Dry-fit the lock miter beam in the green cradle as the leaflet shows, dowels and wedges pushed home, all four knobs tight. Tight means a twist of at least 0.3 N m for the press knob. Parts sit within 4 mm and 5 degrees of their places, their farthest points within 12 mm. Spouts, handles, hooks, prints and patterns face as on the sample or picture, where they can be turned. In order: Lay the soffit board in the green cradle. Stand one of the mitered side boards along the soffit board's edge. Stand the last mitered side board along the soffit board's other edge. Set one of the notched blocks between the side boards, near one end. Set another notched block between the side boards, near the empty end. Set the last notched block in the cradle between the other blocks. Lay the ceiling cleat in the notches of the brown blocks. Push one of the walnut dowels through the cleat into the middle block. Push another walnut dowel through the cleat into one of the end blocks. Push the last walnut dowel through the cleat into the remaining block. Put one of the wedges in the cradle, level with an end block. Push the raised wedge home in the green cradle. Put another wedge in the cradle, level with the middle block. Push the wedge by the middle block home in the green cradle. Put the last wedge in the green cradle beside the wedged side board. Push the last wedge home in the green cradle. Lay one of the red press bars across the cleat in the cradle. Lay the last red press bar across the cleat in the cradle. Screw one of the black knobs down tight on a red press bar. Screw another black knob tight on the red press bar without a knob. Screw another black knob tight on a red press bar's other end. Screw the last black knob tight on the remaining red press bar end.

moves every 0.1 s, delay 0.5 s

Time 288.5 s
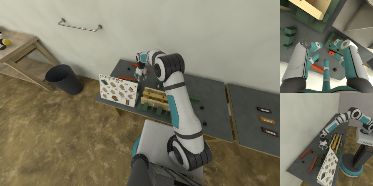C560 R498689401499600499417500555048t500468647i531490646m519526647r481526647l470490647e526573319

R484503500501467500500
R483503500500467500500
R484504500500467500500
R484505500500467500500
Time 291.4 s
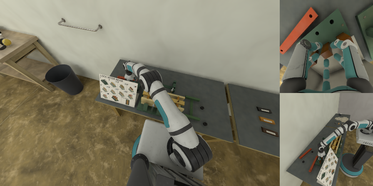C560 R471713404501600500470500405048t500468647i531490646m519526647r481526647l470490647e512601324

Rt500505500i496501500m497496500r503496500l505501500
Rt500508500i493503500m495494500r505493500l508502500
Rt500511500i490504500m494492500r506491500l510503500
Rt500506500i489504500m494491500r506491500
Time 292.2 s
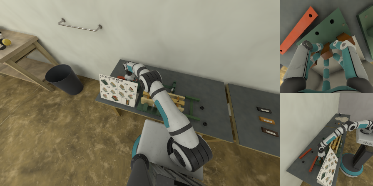C560 R471713404500600500470500405035t500476647i525492647m515521647r485521647l476492647e512601324

Rt500518489i474509484m485480484r515479483l526509483
R501498498t500519488i471510480m484478482r516477481l529510480
R501492498t500519488i470509480m486478482l529509479
R501484498m488478483r513477483l529509479
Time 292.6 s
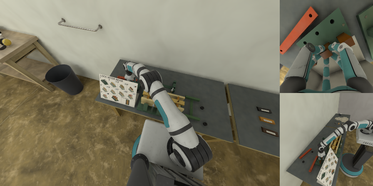C560 R471713404500600500470500405024t500481647i522493647m512516646r488516647l480493647e512601324

R501475498t500519488i470509480m489478484
R501470498r512477484
R502461497
R504453496i470509479m490478483r511477483
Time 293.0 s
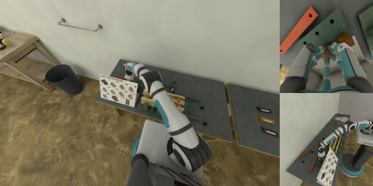C560 R471712404500600500470500405018t500483645i520494646m507514644r492514644l481494646e512600324

R510449492501500499500
R516451487m491477484r510477483
R523456480501500500500
R530463475501500500500
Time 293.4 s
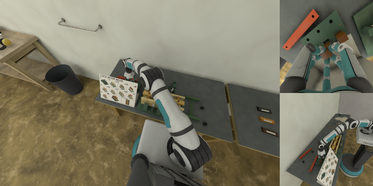C560 R472698404500600500470500405017t500483645i520494646m508514644r492514645l482494646e513591322

R535471470
R538479468501500499500
R537484465t500520487i469509479m492477485r509477484l530509479
R535484462
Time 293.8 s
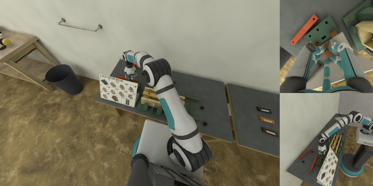C560 R479678398500600502470502405017t500483645i520493646m508514644r492514644l482494646e518572315

R531484458501500499500
R528485455i469509478m493477485r508477484
R523485453
R520485452500500499500
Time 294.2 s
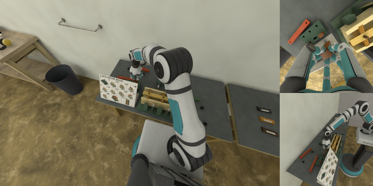C560 R495670384501600504470504405017t500483645i520493646m508514644r492514644l482494646e526554304

R516488450501500499500t500521486r507477485
R514493449
R513507453
R511523460500500500500i469509477m494477485r506476485l530509478
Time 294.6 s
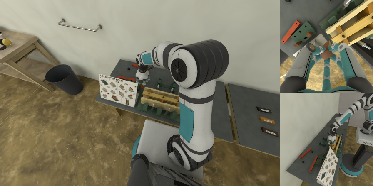C560 R504665368501600505470505405017t500483645i520493646m508514644r492514644l482494646e534541289

R507535474
R503540488500500500500
R502535497
R502524499i469509478m495477486r506477486
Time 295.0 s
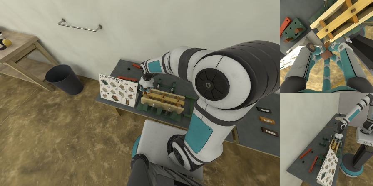C560 R511663348502600507470507405017t500483645i520493646m508514644r492514644l482494646e539533273

R501512499
R501503498501500500500
Rm496477486r505476486
hold
